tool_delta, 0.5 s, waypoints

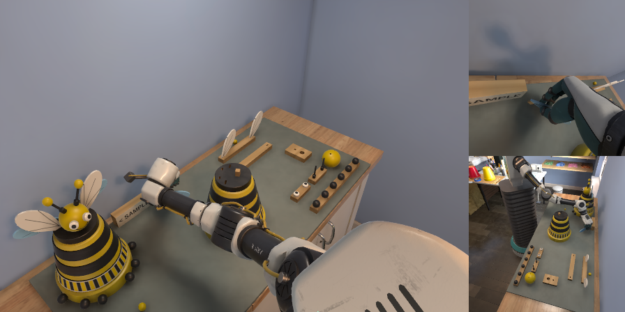R -248 865 851, -4 100 0, -14 0 99, 0, tips 15 38 124, 24 53 126, 6 53 125, -10 42 56, -22 41 51. Base. Camera 928, -1 63 77, 100 1 0

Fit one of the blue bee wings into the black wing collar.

R503500386498493460501t502519493i498491496m500490495r500500501l501500500 B500500500
